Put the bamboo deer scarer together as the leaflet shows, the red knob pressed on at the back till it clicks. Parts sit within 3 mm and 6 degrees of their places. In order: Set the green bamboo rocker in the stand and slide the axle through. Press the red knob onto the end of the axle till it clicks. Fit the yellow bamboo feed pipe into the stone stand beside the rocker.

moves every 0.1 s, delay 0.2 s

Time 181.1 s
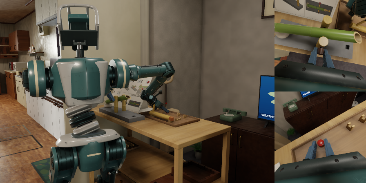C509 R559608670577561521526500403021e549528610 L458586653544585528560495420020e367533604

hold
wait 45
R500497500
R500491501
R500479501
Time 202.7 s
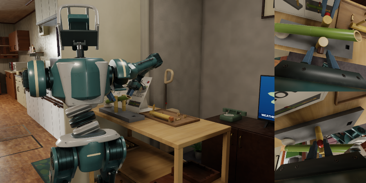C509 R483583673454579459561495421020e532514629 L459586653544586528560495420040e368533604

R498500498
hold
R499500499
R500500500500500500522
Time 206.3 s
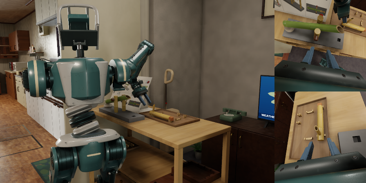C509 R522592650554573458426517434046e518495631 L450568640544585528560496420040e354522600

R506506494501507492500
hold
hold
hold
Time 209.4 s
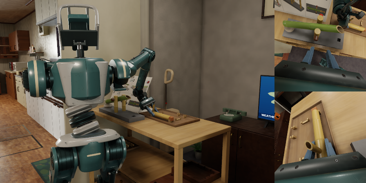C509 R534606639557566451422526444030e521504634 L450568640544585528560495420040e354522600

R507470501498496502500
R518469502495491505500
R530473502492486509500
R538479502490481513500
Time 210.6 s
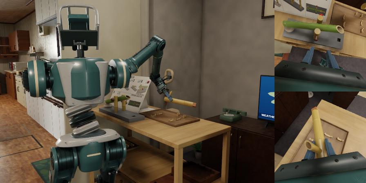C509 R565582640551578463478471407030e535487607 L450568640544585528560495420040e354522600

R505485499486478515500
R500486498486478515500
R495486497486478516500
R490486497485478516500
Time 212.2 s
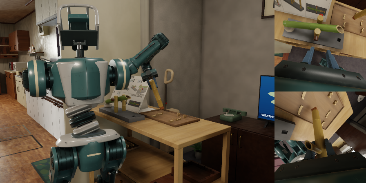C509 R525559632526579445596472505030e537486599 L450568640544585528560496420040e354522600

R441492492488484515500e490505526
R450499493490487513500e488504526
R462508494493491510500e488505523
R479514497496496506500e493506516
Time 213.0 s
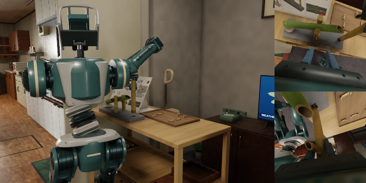C509 R496561628524574437593501537030e531490615 L450568640544585528560496420040e354522600

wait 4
R500500500
R500501500
R500503499500499500500
R499504499500498500500
R499505500
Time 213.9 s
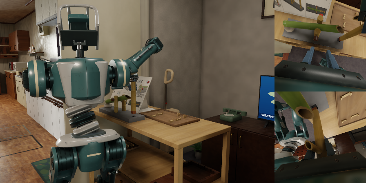C509 R496562628524574437593501536030e531490615 L450568640544585528560495420040e354522600

R499506500500499500500
R500506499500499500500
R500506499
R500506500
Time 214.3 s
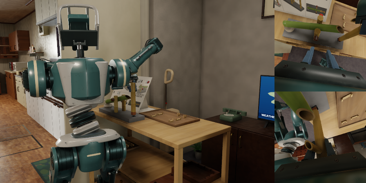C509 R495564628526574438592501539030e531491616 L450568640544585528560495420040e354522600

R500506500
R500505500
R500500500
hold
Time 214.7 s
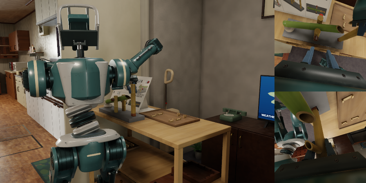C509 R495566628526574438592500539030e530491617 L450568640544585528560496420040e354522600

hold
hold
hold
hold
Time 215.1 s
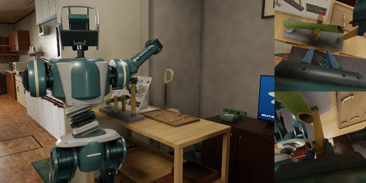C509 R495566628526574438592500539030e531492617 L450568640544585528560495420040e354522600

hold
R500499500
R499498500
R499497500501501500500
R499497500
R499499499
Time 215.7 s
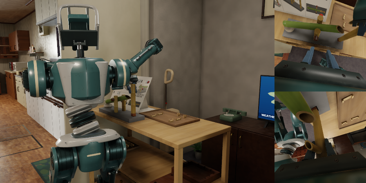C509 R495565628526574438592500539030e531491617 L450568640544585528560495420040e354522600

R499501500
R499504500
R500505500
R500506500
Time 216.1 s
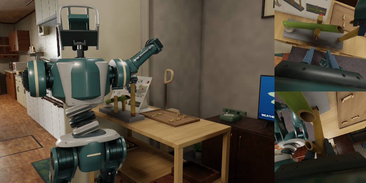C509 R495565628525574438592500538030e531491617 L450568640544585528560495420040e354522600

R500500500
hold
hold
hold
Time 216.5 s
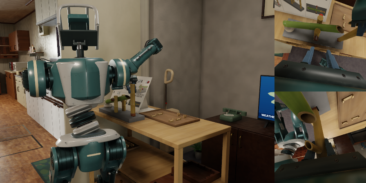C509 R495566628526574438592500538030e531492617 L450568640544585528560495420040e354522600

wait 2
R501499500
hold
R501498500
R502498500
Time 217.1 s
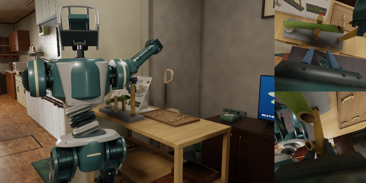C509 R495566628525574438592500538030e531492617 L450568640544585528560495420040e354522600

R502498500499499500500
R503499500
hold
hold
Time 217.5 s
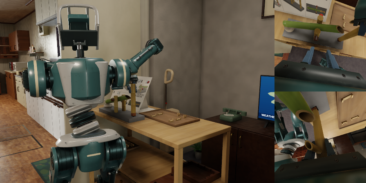C509 R496565627526574438592500539030e531492616 L450568640544585528560495420040e354522600

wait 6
R500501501
R500502501
R499503500
R499504500
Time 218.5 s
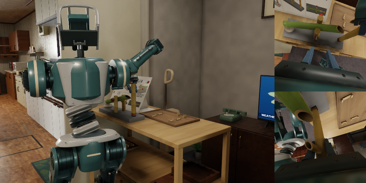C509 R496565628526574438592500539030e531492617 L450568640544585528560495420040e354522600

R500506500
R500506500
R500506500
R500506500
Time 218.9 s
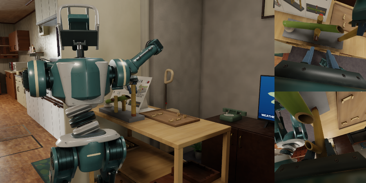C509 R496567628526574438592500539030e531493618 L450568640544585528560495420040e354522600

R500506500
R500505500
R500504500
R500504500
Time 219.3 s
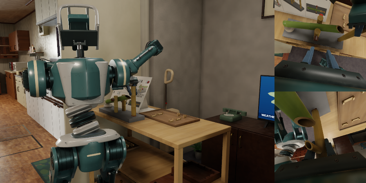C509 R496570628526574438592500539030e531494619 L450568640544585528560495420040e354522600

hold
hold
R500500500500500500526
hold
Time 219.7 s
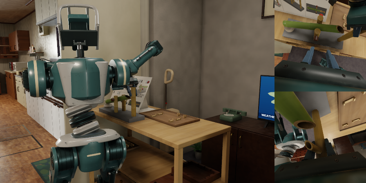C509 R496571628526574438592500539030e531494619 L450568640544585528560495420040e354522600

hold
hold
hold
hold
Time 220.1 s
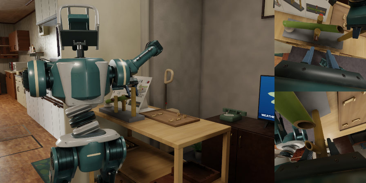C509 R496571628526574438592500539053e531494619 L450568640544585528560495420040e354522600

hold
R499498502
R498495504
R496488510
R493481516
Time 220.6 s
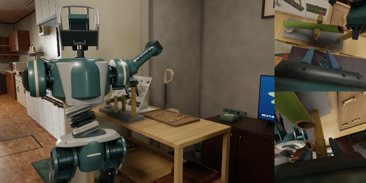C509 R496570628526574438592500539056e530494619 L450568640544585528560495420040e354522600

R491473523e483487506
R489468528e479484507
R487464531
R487464530
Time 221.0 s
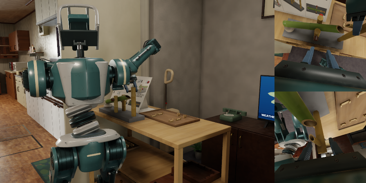C509 R492561636526574438592500539056e524489621 L450568640544585528560496420040e354522600

R489470526
R492477520
R496487511e494501504
hold
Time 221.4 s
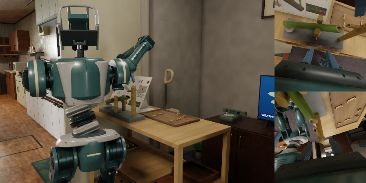C509 R487547648526574438592501539056e516485625 L450568640544585528560496420040e354522600

hold
hold
hold
hold
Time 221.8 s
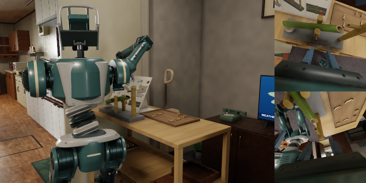C509 R487545649526574438592500539056e516486625 L450568640544585528560495420040e354522600

hold
hold
hold
hold
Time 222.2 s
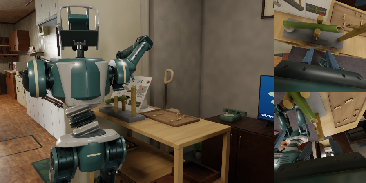C509 R487545649526574438592500539056e516486625 L450568640544585528560495420040e354522600

hold
hold
hold
hold
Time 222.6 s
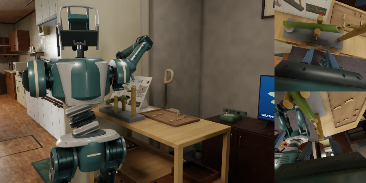C509 R487545649526574438592500539056e516486625 L450568640544585528560495420040e354522600

done
